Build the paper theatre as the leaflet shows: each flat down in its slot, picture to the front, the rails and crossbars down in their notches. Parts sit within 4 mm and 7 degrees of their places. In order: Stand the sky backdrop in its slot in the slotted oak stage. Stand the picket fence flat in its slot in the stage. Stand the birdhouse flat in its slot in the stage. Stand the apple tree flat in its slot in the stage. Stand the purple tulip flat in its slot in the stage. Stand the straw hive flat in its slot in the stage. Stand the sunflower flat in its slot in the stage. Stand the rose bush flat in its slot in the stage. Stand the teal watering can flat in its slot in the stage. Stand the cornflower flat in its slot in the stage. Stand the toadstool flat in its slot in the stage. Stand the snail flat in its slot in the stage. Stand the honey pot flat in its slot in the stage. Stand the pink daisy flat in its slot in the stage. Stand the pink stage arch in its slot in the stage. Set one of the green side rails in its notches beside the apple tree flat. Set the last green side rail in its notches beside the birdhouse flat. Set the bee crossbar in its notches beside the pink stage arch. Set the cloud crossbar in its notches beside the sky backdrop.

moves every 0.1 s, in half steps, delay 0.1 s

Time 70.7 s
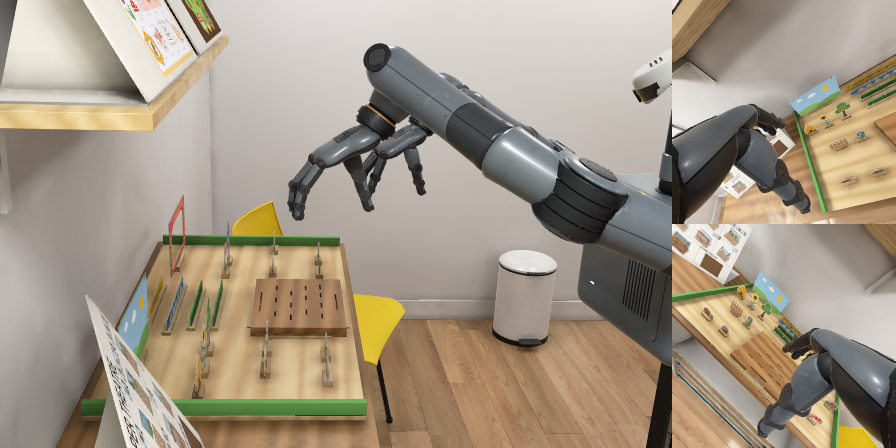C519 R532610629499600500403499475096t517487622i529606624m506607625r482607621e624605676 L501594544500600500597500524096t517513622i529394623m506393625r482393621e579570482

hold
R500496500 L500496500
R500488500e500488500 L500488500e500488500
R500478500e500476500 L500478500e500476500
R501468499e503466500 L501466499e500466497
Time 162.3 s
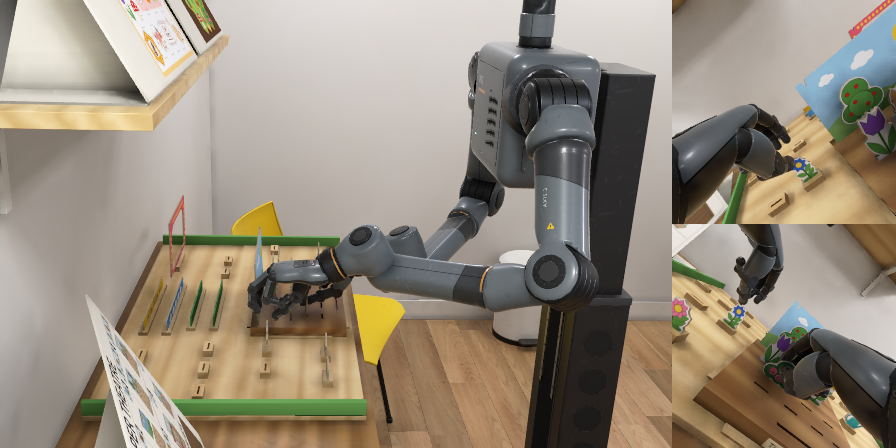C519 R492665612450586497414450488000t520557614i526569625m506566628r488533567e589628690 L474655577460591501591540499021t517464623i526427625m506427625r488467568e591614526

Rt499474509i501506499m500507499
Rt498489504i500502500
Rt498500501i500499500m500501498
Rt497506500
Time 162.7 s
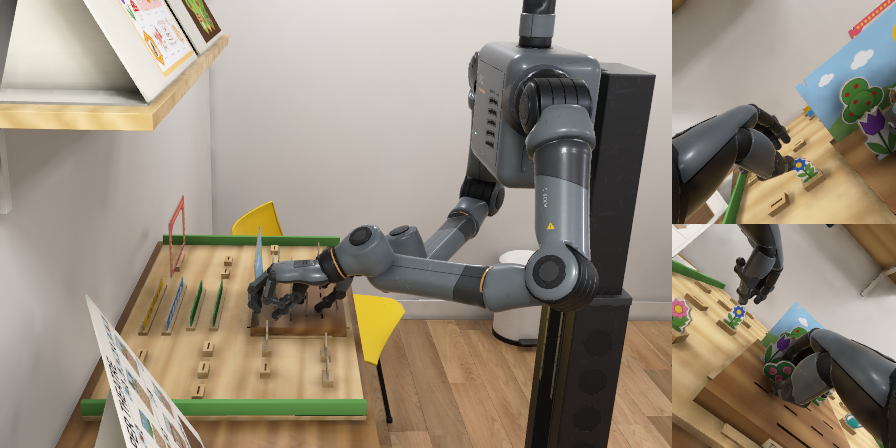C519 R492665612450586497414450488024t519533623i526575624m506573627r488533567e589628690 L475655577460591501591540499021t517464623i526427625m506427625r488467568e591614526

Rt497509498
Rt499503499
Rt500499500m500500499
Rt501496501
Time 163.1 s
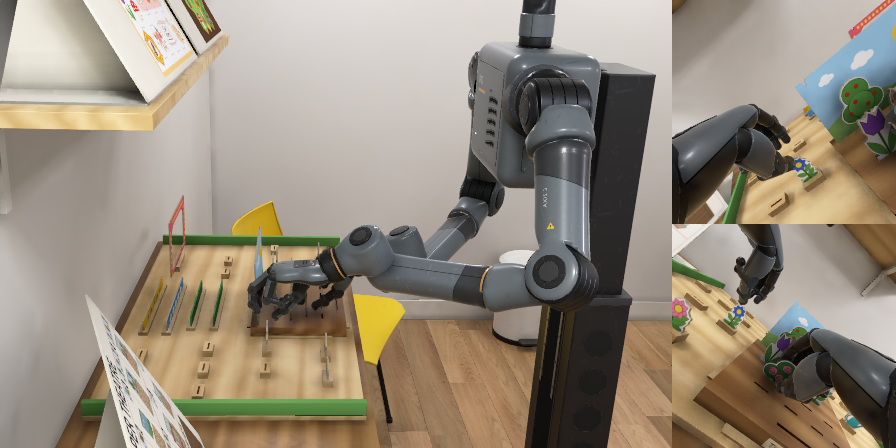C519 R492665612450586497414450488017t516540622i526574624m506573625r488533567e589628690 L474655577460591501591540499021t517464623i526427625m506427625r488467568e591614526

hold
Rm500501500
R500496500
R500476500
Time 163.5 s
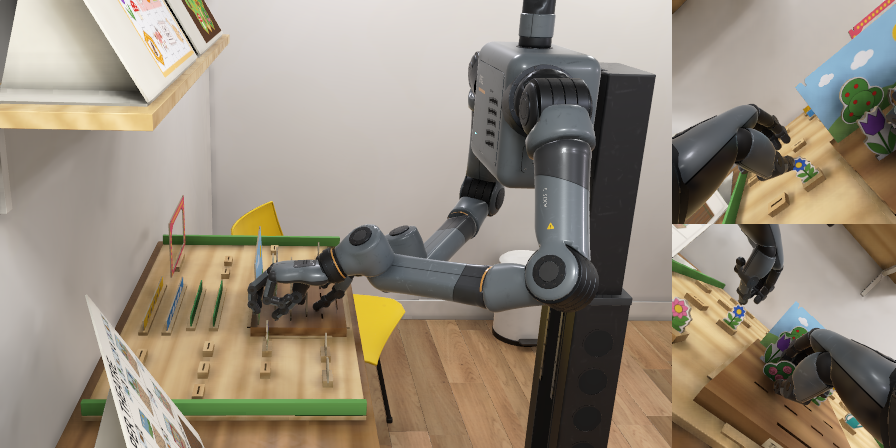C519 R492665612450586497414450488020t517537623i526574624m506573625r488533567e589628690 L474655577460591501591540499021t517464623i526427625m506427625r488467568e591614526

R501452504501500499500
R507436524500500497500
R511432548499500496500
R510442575e525486557
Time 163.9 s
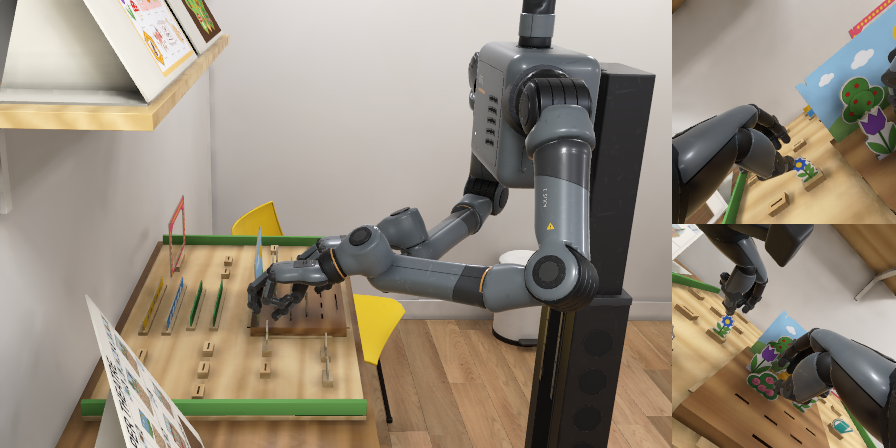C519 R493654616451587497414451488020t517537623i526573624m506573625r488533567e591628691 L474655577460591501591540499021t517464623i526427625m506427625r488467568e591614526

R504458592500498497500
R494474599499498496500
R483486602499500496500
R470500600500500497500e504470569
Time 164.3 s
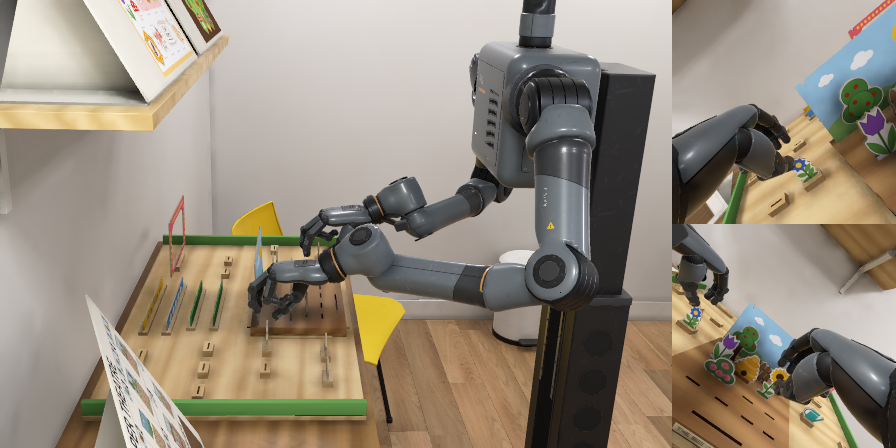C519 R493646636454588496412453487020t517537623i526573624m506573625r488533567e597624705 L475655577460591501591540499021t517464623i526427625m506427625r488467568e591614526

R462510598500500497500e494468565
R450518592499500496500e486472554
R445526586e479476544
R439532578500500497500e472480534
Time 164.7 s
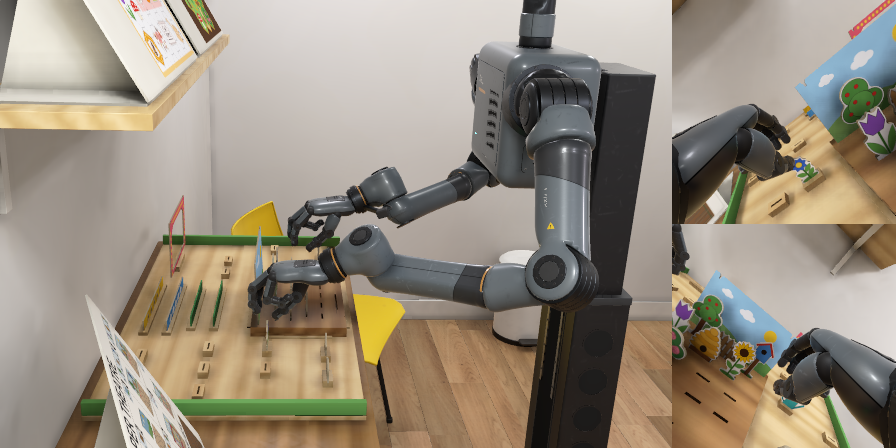C519 R484649656456590495411456487020t517537623i526573624m506573625r488533567e596617719 L475655577460591501591540499021t517464623i526427625m506427625r488467568e591614526

R439534569499500496500
R445532555
R453528544
R466522531500500500500
